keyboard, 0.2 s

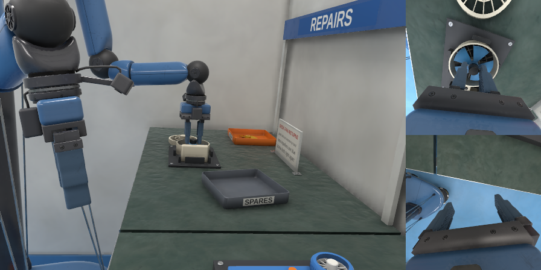R -167 188 425, 17 98 -5, 45 -12 -89, 94. L -14 279 1071, 0 100 0, 98 0 19, 30. Base. Camera 335, 2 24 97, 100 -7 0

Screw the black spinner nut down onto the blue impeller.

L> q23
